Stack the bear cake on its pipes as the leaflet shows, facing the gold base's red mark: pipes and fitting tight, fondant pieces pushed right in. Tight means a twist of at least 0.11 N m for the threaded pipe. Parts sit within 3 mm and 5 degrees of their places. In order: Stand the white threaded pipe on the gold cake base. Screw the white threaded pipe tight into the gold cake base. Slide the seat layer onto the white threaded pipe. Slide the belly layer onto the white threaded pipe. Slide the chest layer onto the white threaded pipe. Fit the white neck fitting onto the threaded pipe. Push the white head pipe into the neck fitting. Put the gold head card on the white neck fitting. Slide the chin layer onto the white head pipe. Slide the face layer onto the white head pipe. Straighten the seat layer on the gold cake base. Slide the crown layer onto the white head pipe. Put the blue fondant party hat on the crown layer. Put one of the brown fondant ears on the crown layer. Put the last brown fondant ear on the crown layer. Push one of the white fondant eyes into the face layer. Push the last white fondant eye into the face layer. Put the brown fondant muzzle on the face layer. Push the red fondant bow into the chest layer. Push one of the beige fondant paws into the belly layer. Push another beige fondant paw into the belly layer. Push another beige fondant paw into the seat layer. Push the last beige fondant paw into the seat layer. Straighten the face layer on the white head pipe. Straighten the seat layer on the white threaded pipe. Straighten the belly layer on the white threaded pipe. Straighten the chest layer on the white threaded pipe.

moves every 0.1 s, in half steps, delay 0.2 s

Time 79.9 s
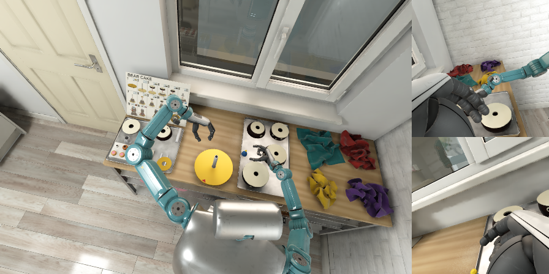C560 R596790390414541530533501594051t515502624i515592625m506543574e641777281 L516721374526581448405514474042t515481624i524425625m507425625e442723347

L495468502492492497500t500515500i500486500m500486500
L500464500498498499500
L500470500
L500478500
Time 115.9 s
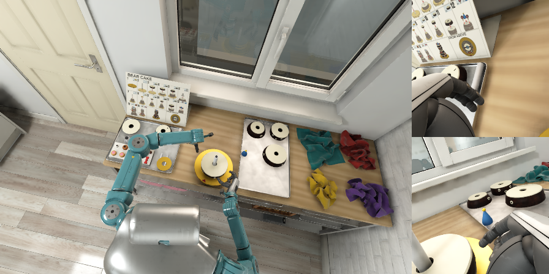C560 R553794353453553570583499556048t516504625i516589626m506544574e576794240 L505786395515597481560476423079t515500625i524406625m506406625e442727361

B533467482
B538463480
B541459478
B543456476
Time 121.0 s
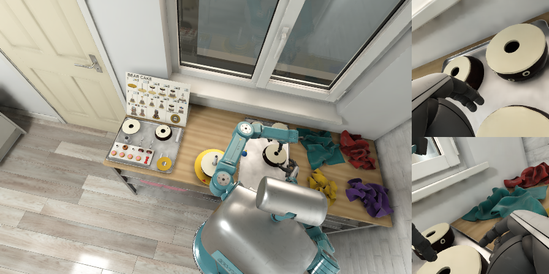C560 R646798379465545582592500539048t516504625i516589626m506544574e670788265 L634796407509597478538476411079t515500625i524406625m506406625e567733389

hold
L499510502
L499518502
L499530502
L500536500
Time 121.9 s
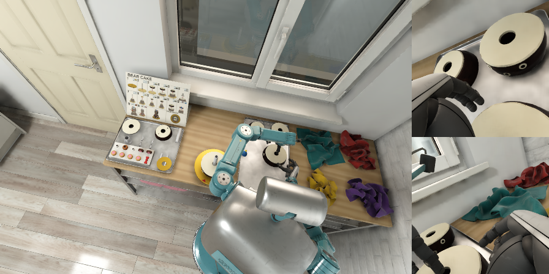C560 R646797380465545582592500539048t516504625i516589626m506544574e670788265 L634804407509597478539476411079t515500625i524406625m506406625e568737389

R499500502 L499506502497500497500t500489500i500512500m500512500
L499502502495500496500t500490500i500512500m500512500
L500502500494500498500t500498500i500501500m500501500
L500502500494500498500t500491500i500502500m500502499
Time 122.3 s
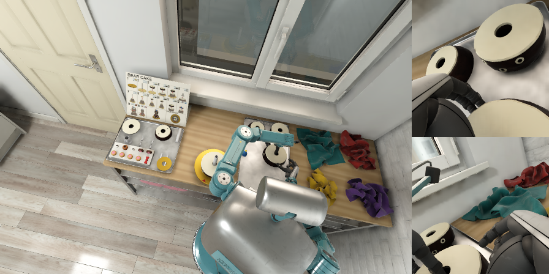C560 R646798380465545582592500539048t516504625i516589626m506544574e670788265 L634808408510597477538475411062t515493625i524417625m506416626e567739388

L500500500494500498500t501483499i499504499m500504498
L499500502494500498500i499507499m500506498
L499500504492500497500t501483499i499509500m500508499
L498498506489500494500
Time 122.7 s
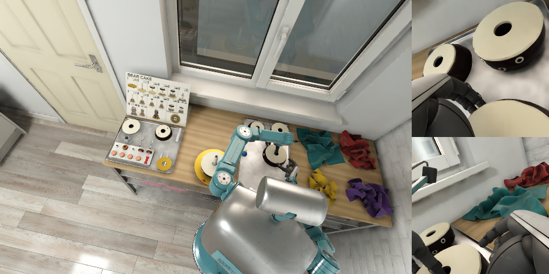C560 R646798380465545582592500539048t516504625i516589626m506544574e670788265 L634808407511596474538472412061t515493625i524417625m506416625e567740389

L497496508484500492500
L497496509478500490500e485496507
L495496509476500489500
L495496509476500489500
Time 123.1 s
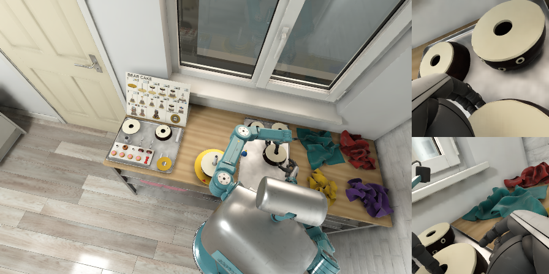C560 R646798380465545582592500539048t516504625i516589626m506544574e670788265 L634808408514593467537464414059t515491625i524418626m506418625e565740389

L497496509476500489500
L497496509474500489500
L497496509474500489500
L495498509476500491500
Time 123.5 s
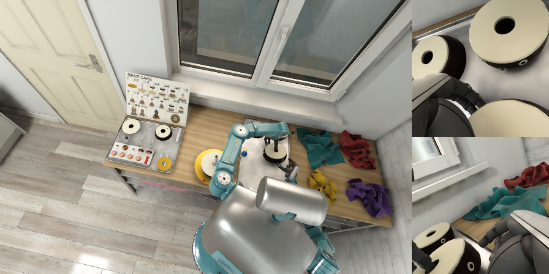C560 R646798380465545582592500539048t516504625i516589626m506544574e670788265 L633806409521585452534448422057t515490625i524418626m506418625e562740390

L495498509476500491500
L495500509478500490500
L497500508482500491500t499488499i500507499
L498500506486500493500t499485498i500511499m500509499
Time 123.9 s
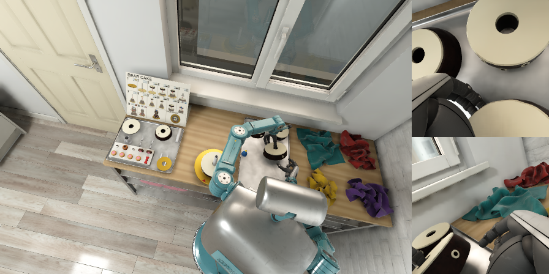C560 R646798380465545582592500539048t516504625i516589626m506544574e670788265 L633805411526574438529432432054t516488625i524419626m506419625e562742390

hold
L497500501496500499500
Lt501484498i499508499
hold
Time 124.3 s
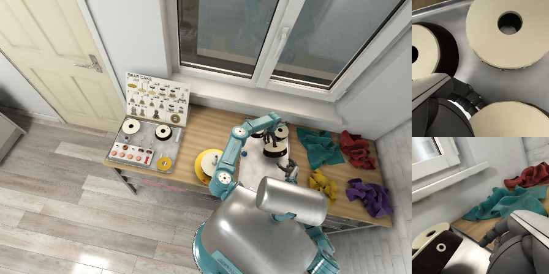C560 R646798380465545582592500539048t516504625i516589626m506544574e670788265 L632805412530566431526425440051t515488625i524422626m506421625e563743389

hold
hold
R498500499
hold
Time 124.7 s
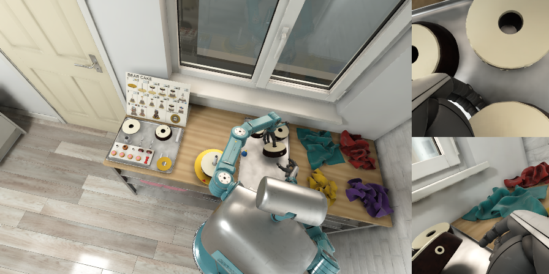C560 R646798380465545582592500539048t516504625i516589626m506544574e670788265 L632805412530565431526424440049t514486624i524423626m506422625e564743389

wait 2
R496498505498500499500
R492498510496500499500
R485500518494502498500
R480504527494502498500
R478514539
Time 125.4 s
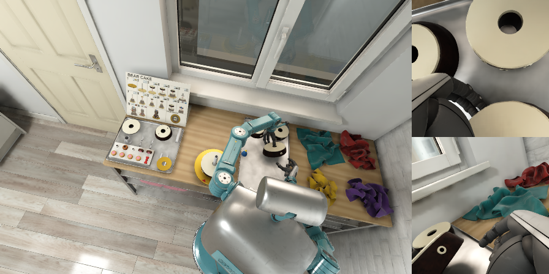C560 R645798381465547581592500539048t516504625i516589626m506544574e669788267 L632805412530565430526424440048t515485624i524423625m506422625e564743389

R479526546e473498539
R478534550502500501500e469498540
R479536552e461498539
R479532548502500501500e462498535
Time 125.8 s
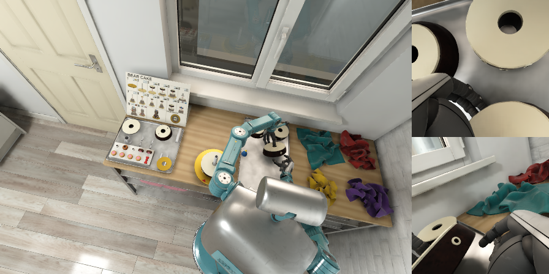C560 R640801388466549580592500538048t516504625i516589626m506544574e664788274 L632805411530565430526424440047t515485624i524424625m506423625e564744389

R484526539504500501500e468496531 L500498500
R489514526 L502496501t502487499i499507499
R494502517 L502492501t502491499i499505499m500504499
R497492509502500501500 L500488500t500497500i500502500m500501500
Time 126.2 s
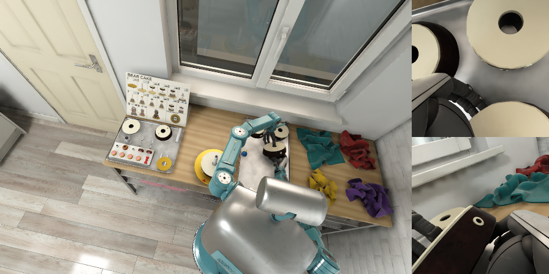C560 R636808398466547581592500539048t516504625i516589626m506544574e656787282 L632805412530565431526424440046t515485624i524424625m506423625e563743389

R499486504 L498486499t499501500i500499500m500499500
R497478501502500501500t500504500i500497500 L499482497500502500500t499502500i500499500m500498500
R499472502t501510500i501490500m500500497 L499476496502502501500t500503500i500498500m500498500
R499470502t502516500i501484500 L498474495t500503500i500498500m500498500
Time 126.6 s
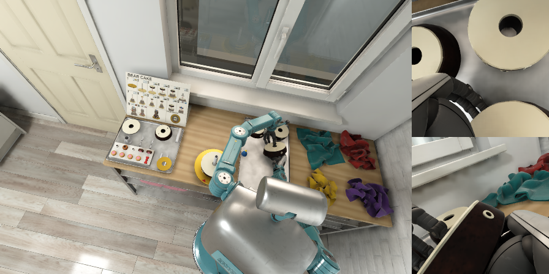C560 R635807401466546582592500539048t514504625i515589626m506544574e654786284 L632803412530565431526424440047t515485625i524423625m506422625e563742389

R499470502t502512500i501489500m500500497 L498474495502500501500t500506500i500494500m500495500
R499470502502500501500t502503500i501498500m500500497 L498470495504500501500t500509500i500489500m500490500
R500468500506500502500t501496500i500505500m500500497 L499466496506500502500i500489500m500490500
R500468500511500504500t502493500i500507500m500500497e507498498 L499464496513500505500m500493500
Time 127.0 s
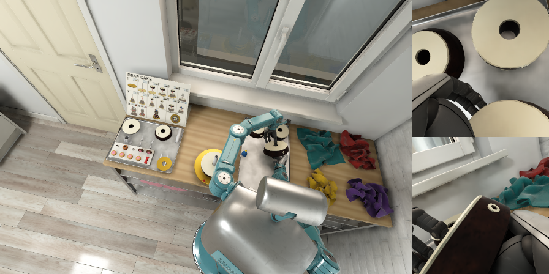C560 R635801401466546582592500538029t514517625i515576626m506544571e655786284 L631798411529567431526426438056t515488625i524418625m506417625e561740391

R499470502519500507500t501493500i500506500m500500497e503504492 L501460496521502507500i499498500m500496500
R499472504524500511500t501495500i500505500e494512487 L502456494526502511500t500504500i500502500m500501500
R497472503528500512500t501496500i500504500m501500500e486516486 L503454492528500512500t500501500i499500500m500501500e501458503
R499470502529500513500t501497500m500500502e481516487 L503452492528500512500t500494500i500503500m500504500
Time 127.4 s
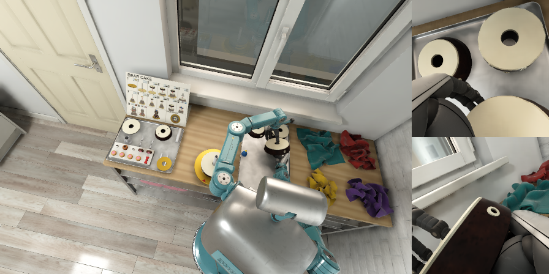C560 R635794401464535586592500538038t514511625i515583626m506544567e656787283 L631789411525576440529435430072t515493625i524407626m506407625e559734392

R499464502528500512500e481514489 L505448493526500511500t501486499i500506501m500507500
R504452501522500510500t502498500i501502500m500500503e493506495 L507438492520500509500t501484499i500508501m500508500
R507436498517500506500e510494501 L512426490513498507500t500508500i500502500m500501500
R514422497509498503500m500500502 L516418491507498505500t499514500m500499500
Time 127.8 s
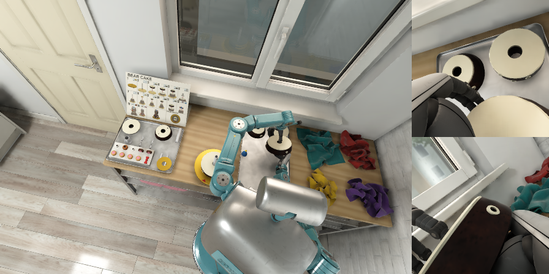C560 R635787402462516591592500539042t513508624i515586626m506544568e653789281 L632780410519587455533451419064t515488625i524409626m506409625e560727392

R519416494 L520416490504498501500t499515500i500499499
R526416492502496501500m500500501e548472509 L526420488500496500500t500505499
R531422490502494501500t501499500e555468507 L528426487500494500500
R529444491m500500501e544474501 L526450488
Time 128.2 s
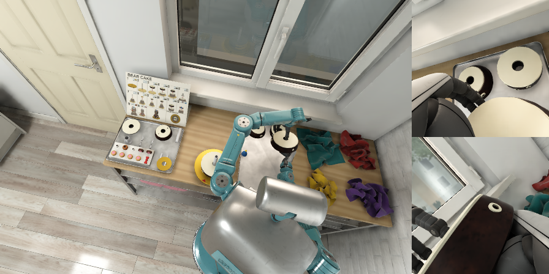C560 R638772401461508592592500539044t514507624i515587626m506544571e657786282 L635764409517591462536458417070t515496625i524411626m506410625e564718390

R520466492500496500500 L519474490502498501500
R510486497 L510490495
R504494499 Li500501500
L500500500
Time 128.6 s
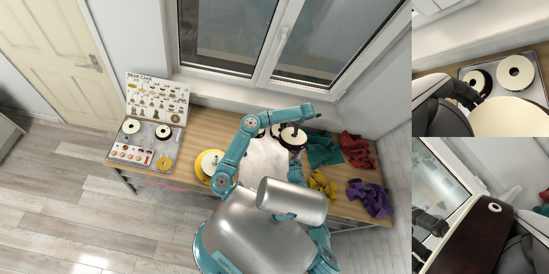C560 R643759399457507590590500543044t513506624i515587626m506544572e667781282 L640752406518591463539459418071t515496624i524410625m506410625e572712386

Lm500501500
B499501500
B496503500
B490508500
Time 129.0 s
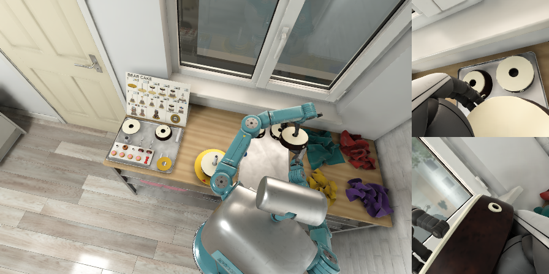C560 R644759399457507590590500543045t513506624i515587626m506544572e667781282 L640752407518591463539459418071t515496624i524410625m506410625e572712386

B483513500
B476519500
R496498499 Li500501501 B469524500
B464528499
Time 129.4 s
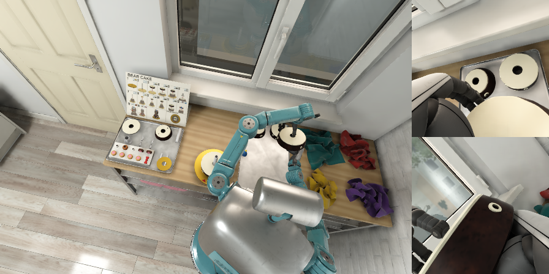C560 R639759398457507590590500543045t513506624i515587626m506544572e662781281 L635752405518591463539459418071t515496624i524410625m506410625e567712384

B459531499
B455535500
B452538500
B449540499
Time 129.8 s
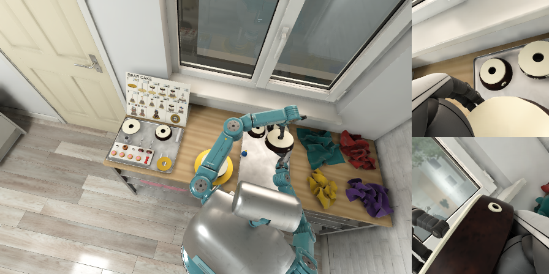C560 R616759392457507590590500543045t513506624i515587626m506544572e636781275 L613752400518591463539459417071t515496624i524410626m506410625e541712378

B447540499
B447541500
Li499501499 B447541500
B448540499
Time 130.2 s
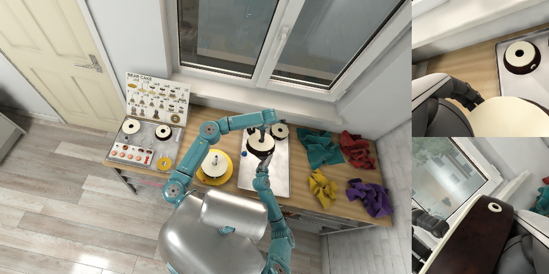C560 R591759387457507590590500543045t513506624i515587626m506544572e615781269 L588752394518591463538459417071t515496624i524410626m506410625e519712374

B451538499
Li500501500 B454536500
B458533500
B462529500
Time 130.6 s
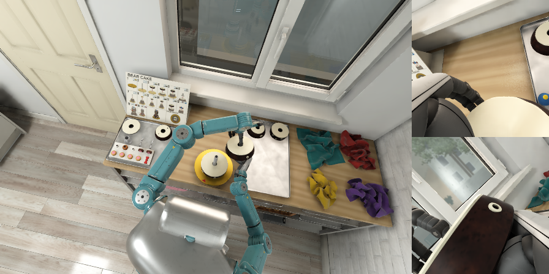C560 R559759379458507590591500542045t513506624i515587626m506544572e579781261 L556752387518591463538459417071t515496624i523411625m506410625e484712366

B468525500
B474520499
B480515499
Li501501501 B487510500
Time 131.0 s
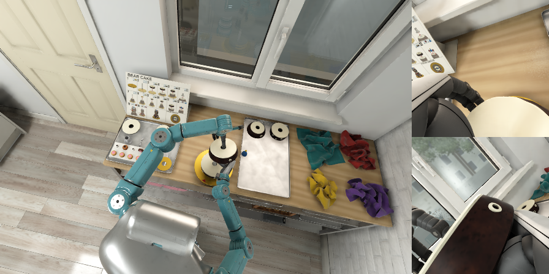C560 R541759375458507590591500542045t513506624i515587626m506544572e564781258 L538752383518591463538459417071t515496624i523411625m506410625e469712362

B494505500
hold
Li500501500
hold
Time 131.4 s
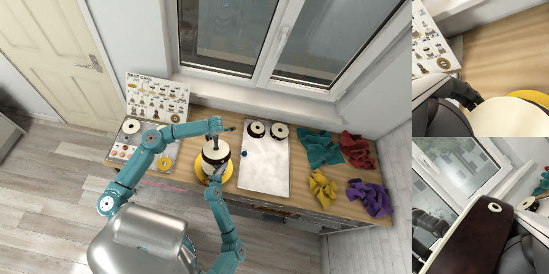C560 R533759373458507590591500542045t513506624i515587626m506544572e557781256 L530752381518591463538459417071t515496624i524411626m506410625e462712361

hold
hold
hold
R503508503 L503508503
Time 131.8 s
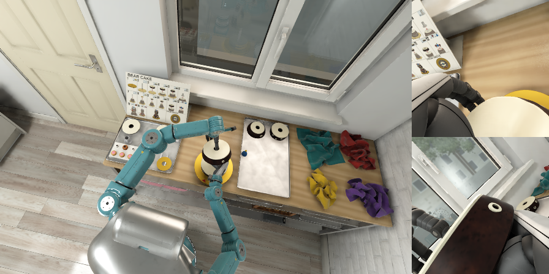C560 R534759373458507590591500542045t513506624i515587626m506544572e557781256 L531752381518591463538459417071t515496624i524411626m506410625e462712361

R504518506 L504520506
R507534509 L507534509i499501499
R507542509 L507544509
R504536506 L504538506
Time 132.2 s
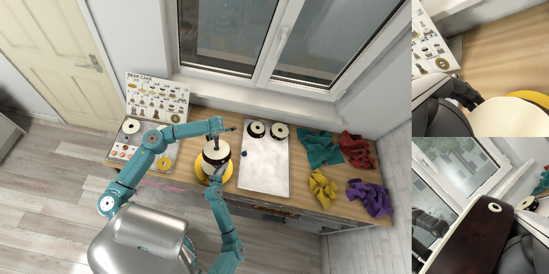C560 R534761374458507590591500542045t513506624i515587626m506544572e556781256 L531754382517591463538459417071t515496624i524411626m506410625e462713361

R502524501 L499526502
R498510499 L498512499
Li500500501
hold
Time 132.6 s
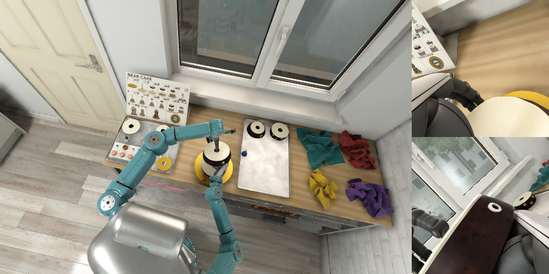C560 R536769375458507590591500542045t513506624i515587626m506544572e553784254 L532761383517591463538459417071t515496624i523411625m506411625e463717361

hold
Li501500500
hold
L501500498
L503500499
hold
Li499501500
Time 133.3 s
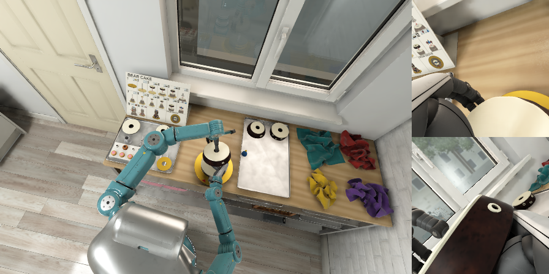C560 R535769375458507590591500542045t513506624i515588626m506544572e553785254 L532762383518591463538459417071t515496624i524410625m506410625e463717361

R500500500
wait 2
R500498500502498501500 L499498497502498501500
R500496500504494501500e511494498 L498496495504494501500i500501500
R500496500504492501500 L498494495506492502500
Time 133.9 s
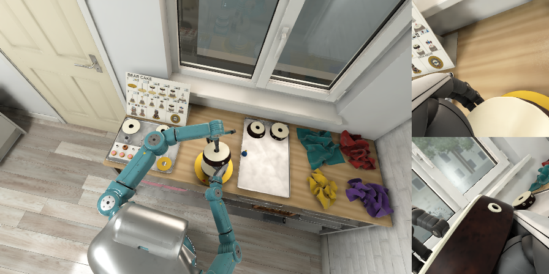C560 R535769375458507590591500542045t513506624i515588626m506544572e553785254 L532762383518591463538459417071t515496624i523410625m506410625e463717361

R500496500506490502500 L498494495506490502500
R501496498507488505500 L496494492505488504500
R501496498505490504500 L496494492505490504500
R500498500504494501500 L498496495503494503500
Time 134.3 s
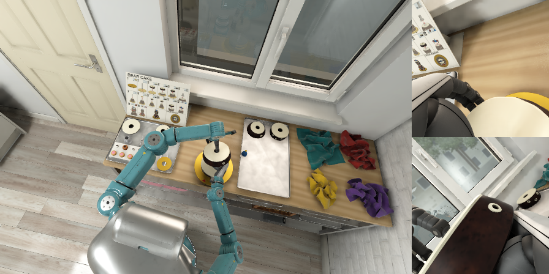C560 R535769375452502588588500548045t513506624i515588626m506544572e555784253 L532761382518593468544463418071t515496624i523410625m506410625e463716361

R499498502502496501500 L499498497502496501500
L500500500
hold
hold
